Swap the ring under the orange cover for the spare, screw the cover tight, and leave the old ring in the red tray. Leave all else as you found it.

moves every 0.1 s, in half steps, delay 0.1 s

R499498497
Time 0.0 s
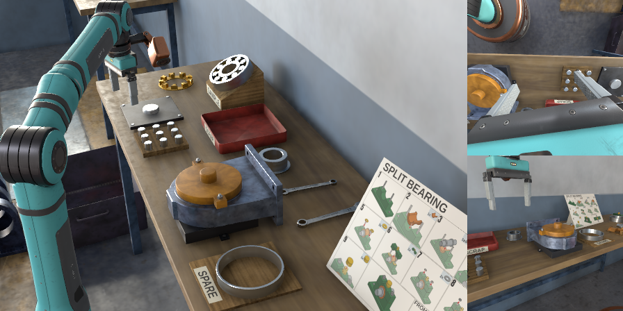C530 R414694680500600500445500583110

E510503
E534511
E567523
E601535
E624543
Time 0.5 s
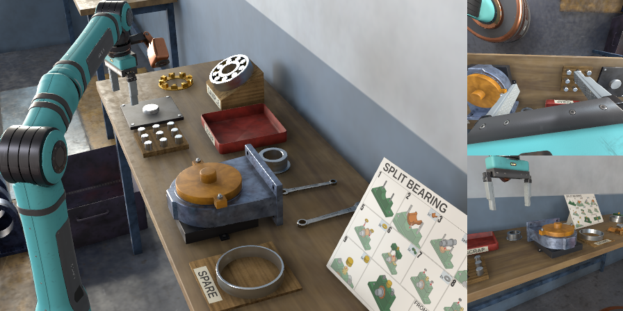C530 R414694680500600500445500583110

E633545
E625542
E601534
E565522
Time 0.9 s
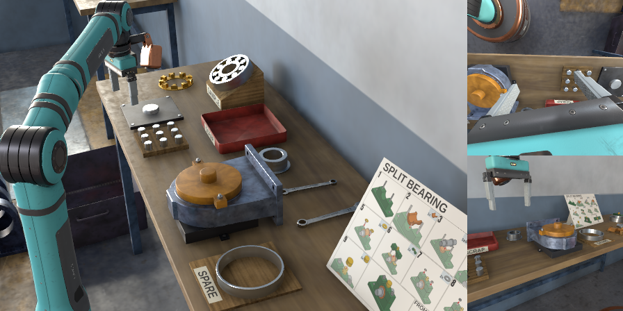C530 R414694680500600500445500583110

hold
hold
hold
hold
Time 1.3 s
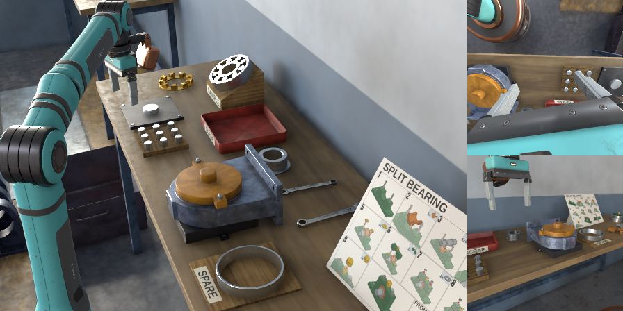C530 R414694680500600500445500583110

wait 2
R513498484500502500460
R530500469500504500460
R556500444500508500460
R578502424500510500460
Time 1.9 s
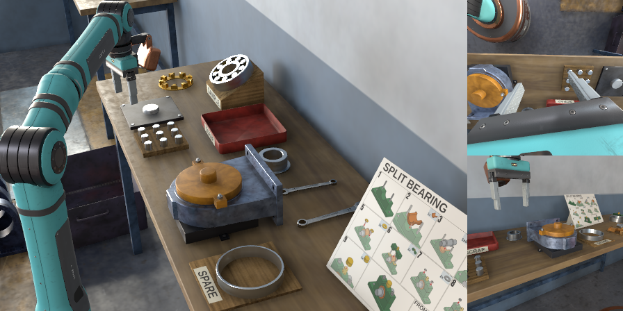C530 R416694678500600500445500584078

R597504408500512500466
R606506401501514498500
R611508396501514498500
R612508396501514498500
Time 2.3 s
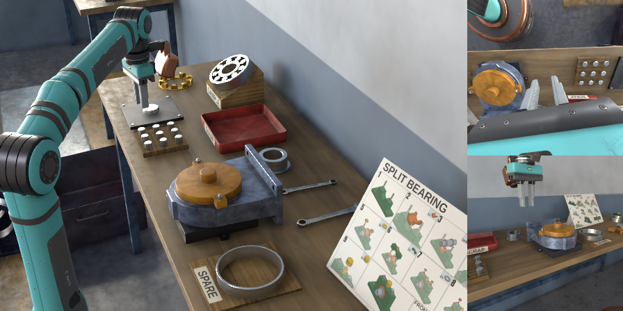C530 R430695665499600500451500587026

R612508394500514500500
R612508396498514499500
R612506395498516499500
R613506396499516497500
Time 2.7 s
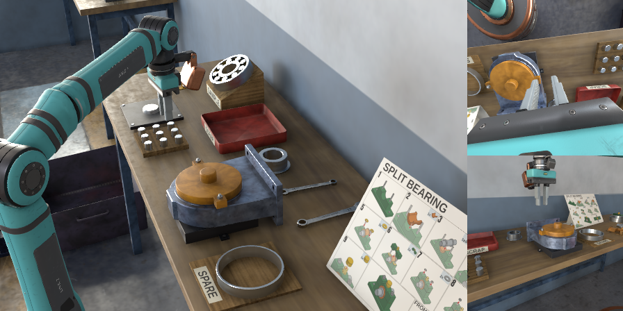C530 R448696649499600501458499591026

R610506400499514497500
R602506404499512497500
R584506421499510497500
R565504439499508497500
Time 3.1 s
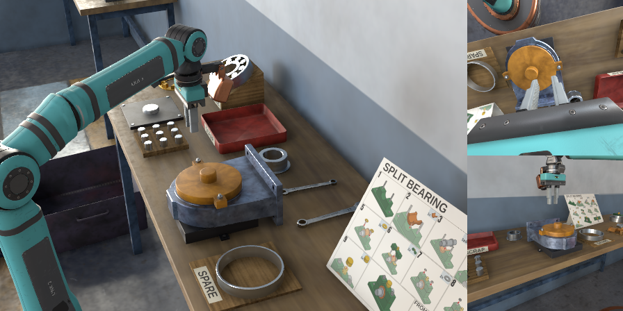C530 R466698633499600501465499594026

R539502463
hold
R504498493
hold
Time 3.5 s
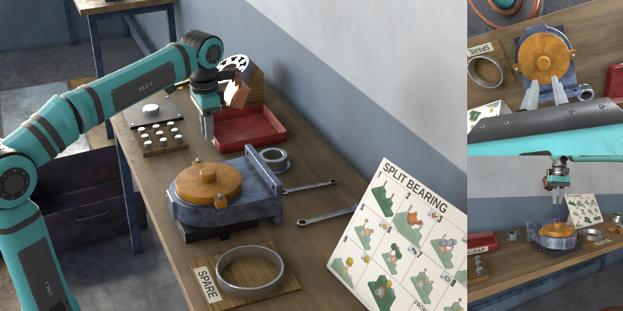C530 R474699625500600500468500595026

hold
hold
hold
R499496497
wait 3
R501512485500536500500
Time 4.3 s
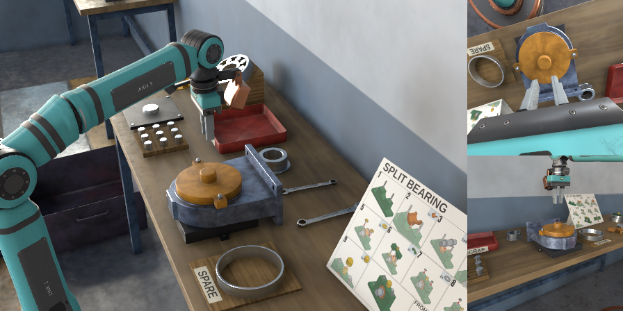C530 R474698625500600500468500595026

R504526470500574500500
R508540452500612500500
R511548445500632500500
R512552440500644500500
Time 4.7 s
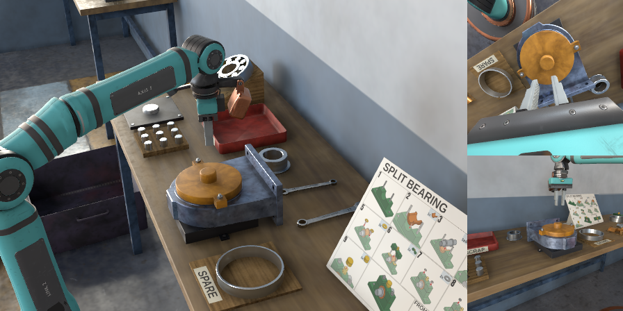C530 R475703620500600500509500600026

R513554439500648500500
R512554439500650500500
R514556439500650500500
R513558440499650499500
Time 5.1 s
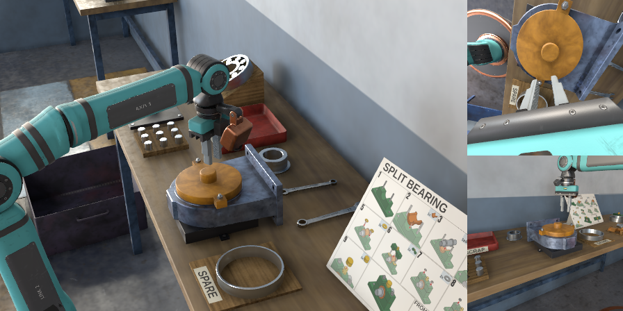C530 R477711612500600501572500569026

R512558442498644499500
R508564454498612499500
R504568470500574500500
R501560484500536500500
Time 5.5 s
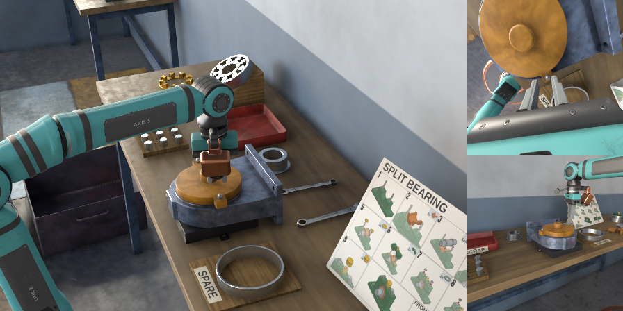C530 R479720603500600500600500496026

R499544492
R499524496
hold
hold
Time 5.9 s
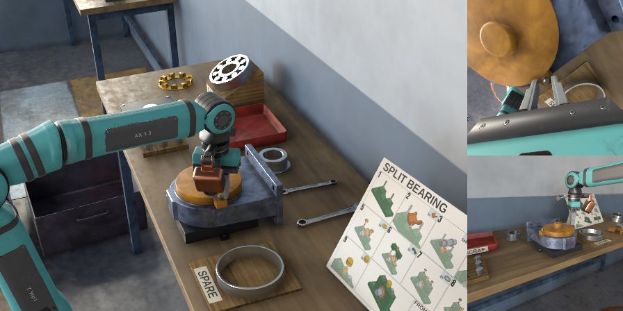C530 R480729601500600501598500481026

hold
hold
R500498500
R500498502500500500474
hold
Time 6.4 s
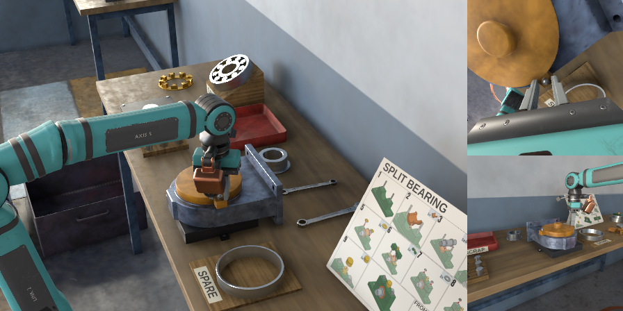C530 R480730601500600500598500481024

hold
hold
R498498500500494500500
R498498500500454500500
R498498500500410500500
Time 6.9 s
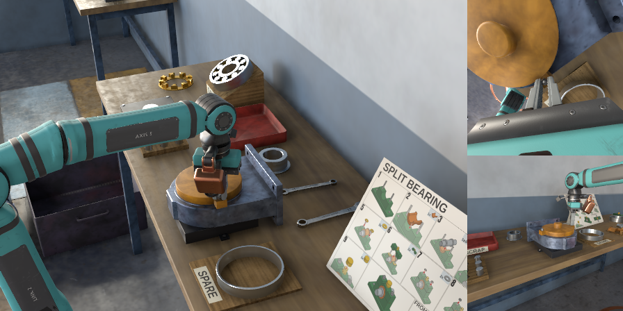C530 R480730601500600500598500482012

R498498500500374500500
R498498500500358500500
R498498502500352500500
R497498501500350500500
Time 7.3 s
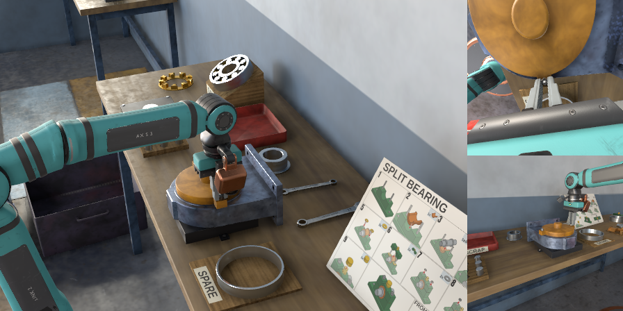C530 R481730601500600500583500556012

R496498499500350500500
R494498500500350500500
R494498499500352500500
R496498500501350502500
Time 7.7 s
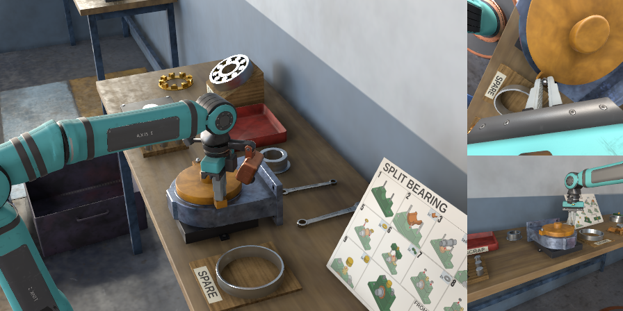C530 R481730601501600500525500597012

R494498499500350502500
R494498498500350502500
R495498496499352502500
R495498497499352502500
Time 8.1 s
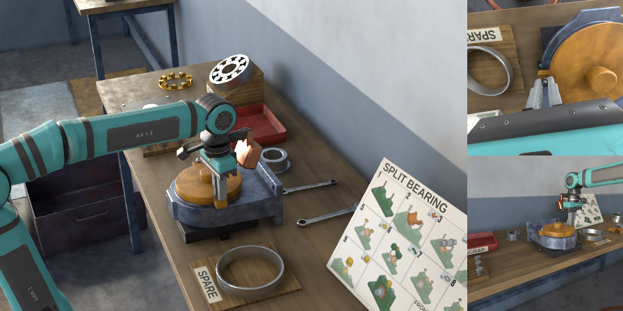C530 R481729602501600500445500584012

R495498496499350502500
R496498495498350501500
R495498496498350501500
R497498495498350501500
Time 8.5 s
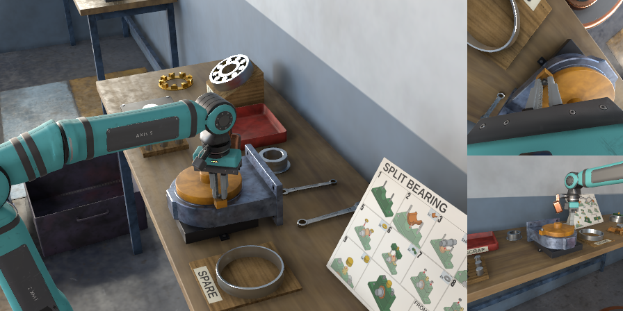C530 R480729602500600501401500516012

R498498494498350500500
R499498496498350500500
R498498495498352499500
R499498494500352500500
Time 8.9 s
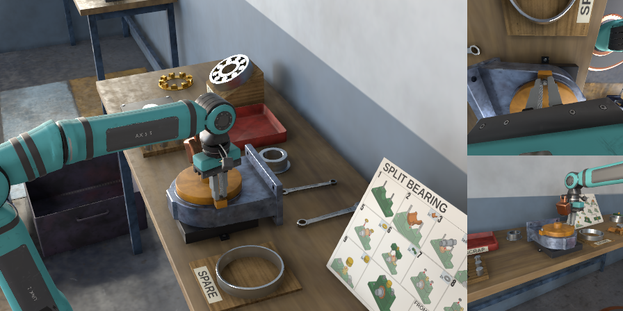C530 R480729602500600501422500438012

R500498494500352500500
R499498496500350500500
R500498496499352498500
R502498498498388498500
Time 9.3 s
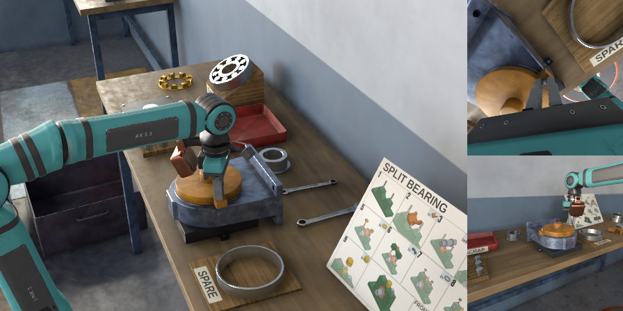C530 R480729601500600501493501400012

R500498498498434498500
hold
R501498498500490500500
hold
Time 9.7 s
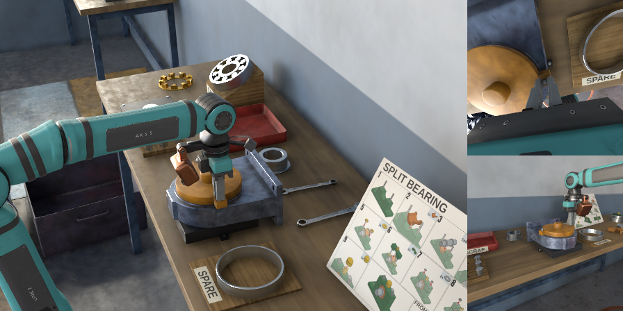C530 R480729601500600500531500405012

hold
hold
R501498498501500498510
R501498498501500498509
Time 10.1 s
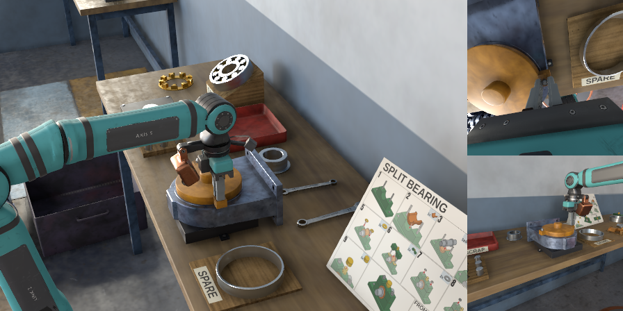C530 R480729601499600500532500405012

hold
hold
R498498499500518500500
R498498499500560500500
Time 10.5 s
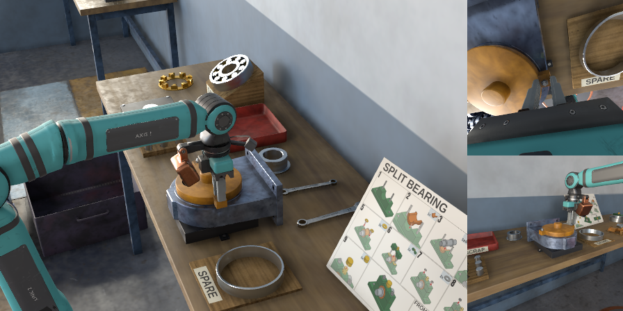C530 R480729601500600500531500405021

R498498499500602500500
R498498500500632500500
R498498500500644500500
R498498498500648500500
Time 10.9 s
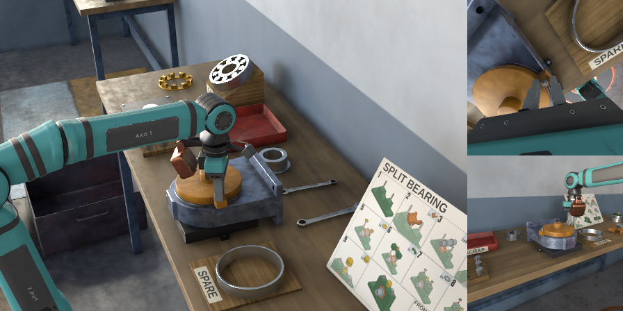C530 R480729601500600500478500402021

R499498498500648500500
R499498498500648500500
R499498499500648500500
R498498499500648500500
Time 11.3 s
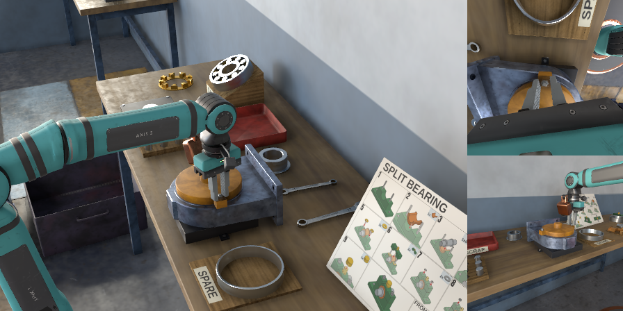C530 R480729601500600500409500460021

R498498499500648500500
R498498500500648498500
R498498500500648498500
R498498498500648498500
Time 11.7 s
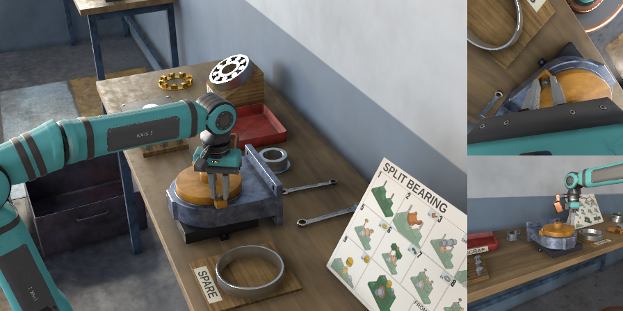C530 R480729601500600500405500531021

R497498499500648500500
R499498498500648500500
R499498499500648500500
R498498499500648500500
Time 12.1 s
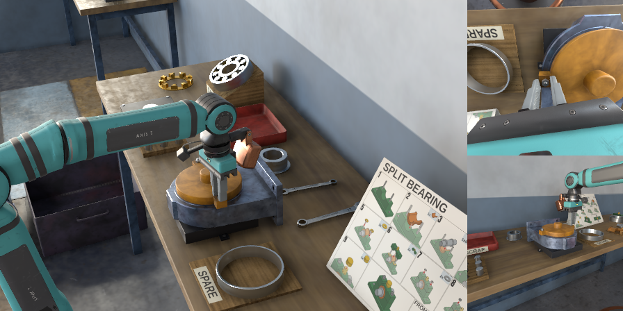C530 R480729601500600500459500591021

R498498499500648500500
R498498500500648500500
R498498500500648500500
R497498499498648501500
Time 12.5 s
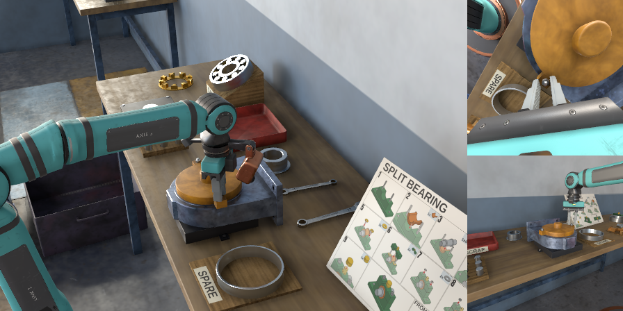C530 R480729601500600501549500587021

R499498498497648499500
R499498498499648498500
R500498500500648500500
R498498499500636500479
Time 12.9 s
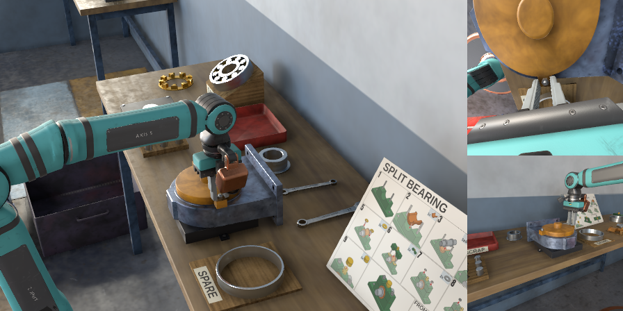C530 R480729601500600500597500523021

R498498500500596500500
R498498500500552500500
R498498500500520500500
R498498500500496500500
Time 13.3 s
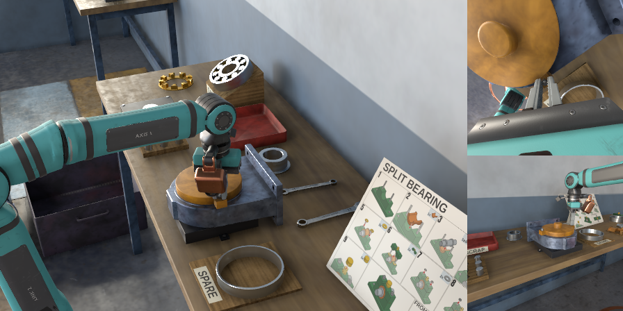C530 R480729601500600500598500482012

R498498498500450500500
R498496498500404500500
R498496498500372500500
R498496500500358500500
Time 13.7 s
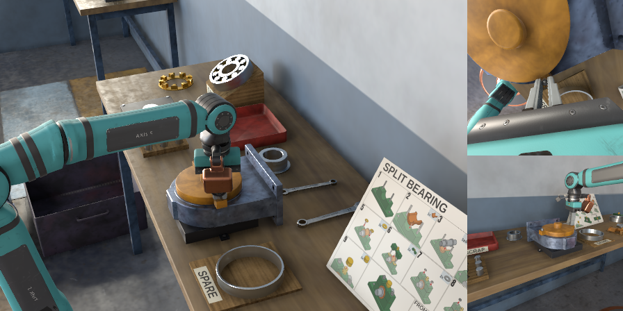C530 R480729601500600500599500511012

R498496500500354500500
R498496499500352500500
R496496499500352500500
R496496498500352500500
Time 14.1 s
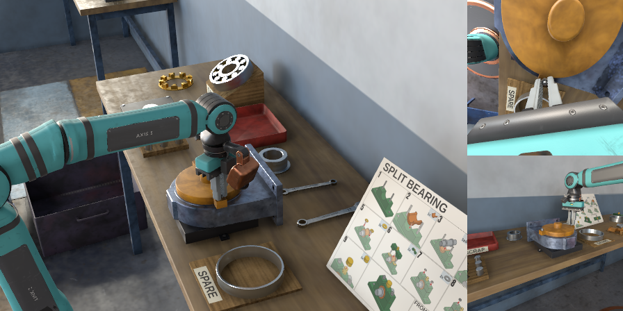C530 R480729601500600500560500580012

R496496498500352500500
R496496499500352500500
R496496499500352502500
R496496498500352502500
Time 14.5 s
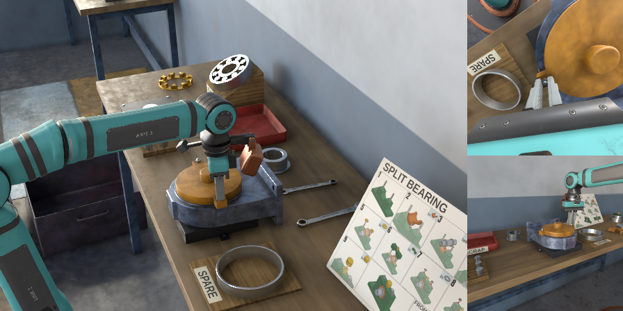C530 R480729601501600500481500598012

R497496497499352502500
R496496498500352500500
R497496497502352501500
R498496497500352500500
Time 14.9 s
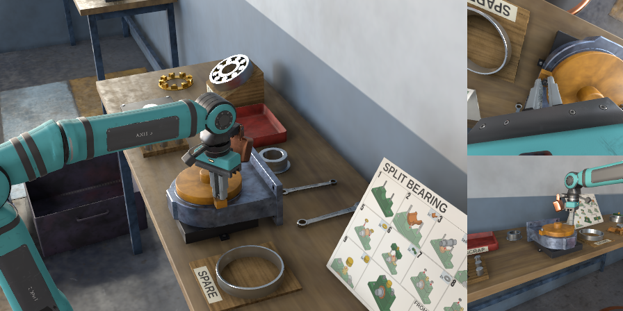C530 R480729602500600500415500552012

R496496497500352500500
R497496497500352500500
R498496496500352500500
R499496496498352500500
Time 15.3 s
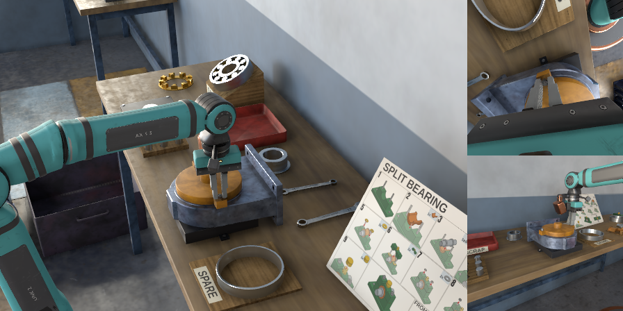C530 R480729602500600501404501472012

R497496497498352499500
R498496496498352499500
R499496496499352501500
R498496497498352501500
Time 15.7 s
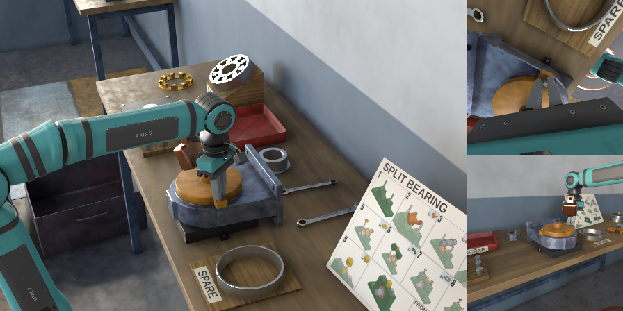C530 R480729601500600501456501410012

R499496496498356501500
R500496498500394500500
R500496498500438500500
hold
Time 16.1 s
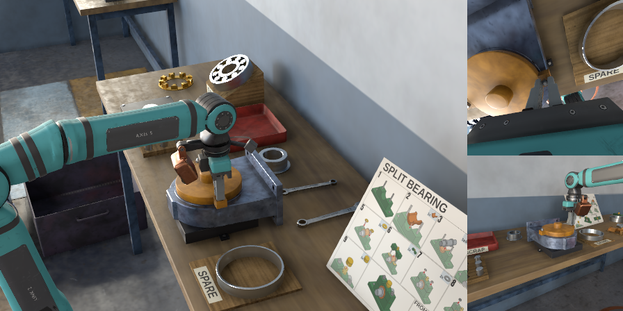C530 R480729601500600501526501404012

hold
hold
hold
R499496497498502499510
R499496497498502499509
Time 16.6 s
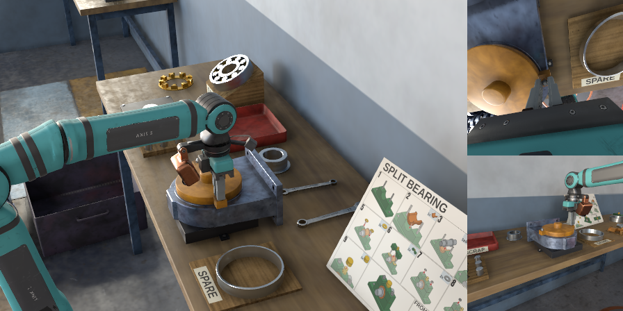C530 R480729601499600500533501406012

hold
R498500499
R498500499501520498500
R498500499501564498500
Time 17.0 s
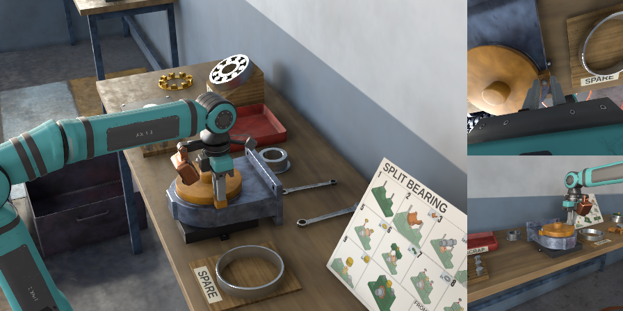C530 R480729601500600500532500405021

R498498499500608500500
R498498500500634500500
R500498500500644500500
R498498498500646500500
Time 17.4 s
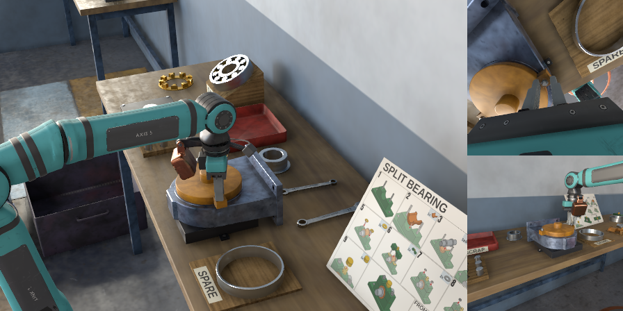C530 R480729601500600500476500403021

R497498499502648499500
R499498498502648499500
R499498499501648499500
R498498499500648500500
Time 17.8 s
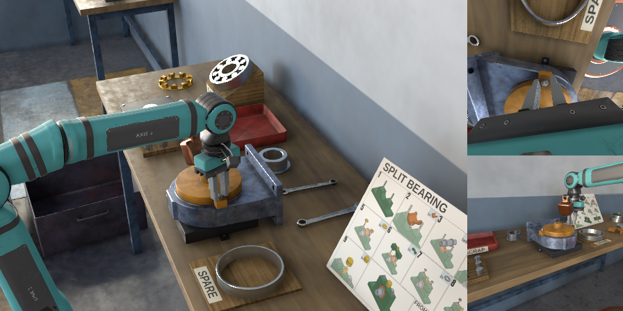C530 R480729601500600500412500452021

R498498499500648500500
R498498500500648500500
R498498500500648500500
R498498498500648500500
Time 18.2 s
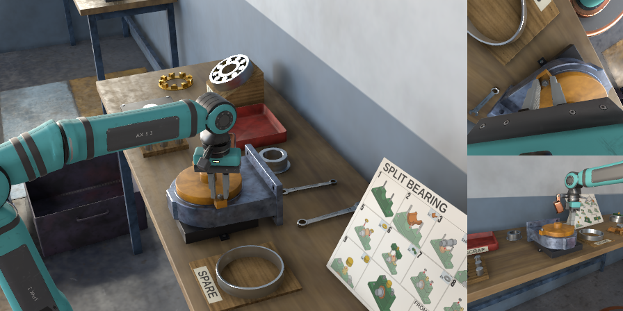C530 R480729601500600500405500532021

R499498498500648500500
R499498498499648498500
R498498499498648499500
R498498499498648499500
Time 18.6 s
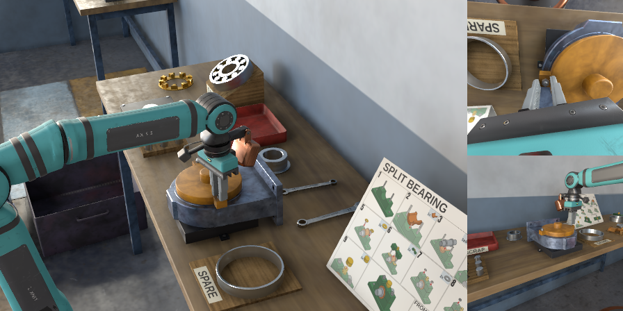C530 R480729601500600500460500592021

R498498499500648500500
R498498500500648500500
R498498500500648500500
R497498499500648500500
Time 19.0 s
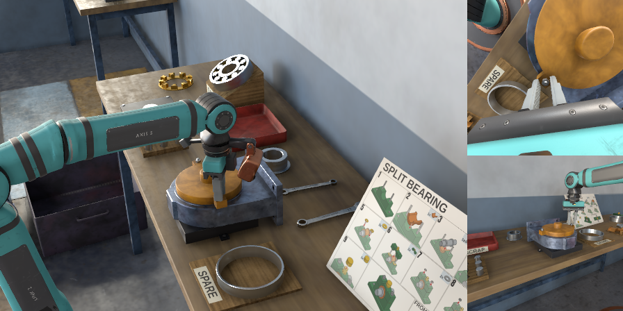C530 R480729601500600500541500591021

R499498498500648500500
R499498499500648500500
R498498499500648500500
R498498499500634500479
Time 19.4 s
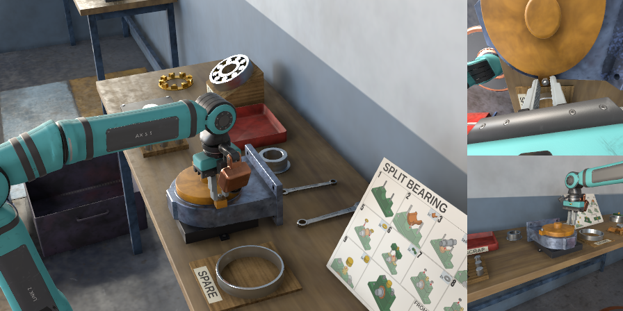C530 R480729601500600501591500541021

R498496500500594500500
hold
hold
R498496498500490500500
